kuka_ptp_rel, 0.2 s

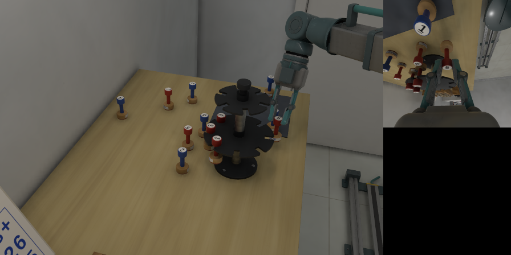R joints 42 82 79 79 22 -94 62, 529 -317 93, 11 41 -91, -97 26 0, 21. Torso joints 715. Base. Camera 526 562 664, 21 -79 -58, -96 -27 1

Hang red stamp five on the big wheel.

PTP_REL {A1 -1.03, A2 1.18, A3 0.8, A4 0.8, A5 0.25, A6 -0.69, A7 1.40}
GRIP(11.6)
